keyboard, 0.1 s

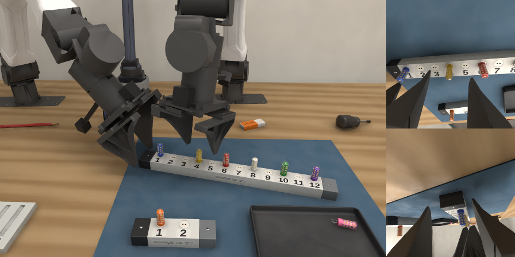R -106 326 472, 64 74 -21, 32 0 95, 62. L 16 294 455, -14 97 -20, 83 1 -56, 57. Camera 1154, 0 50 87, 100 0 0

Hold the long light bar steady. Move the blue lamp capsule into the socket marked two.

R> r4 e1 L> d5 r4 s2 e4 z2
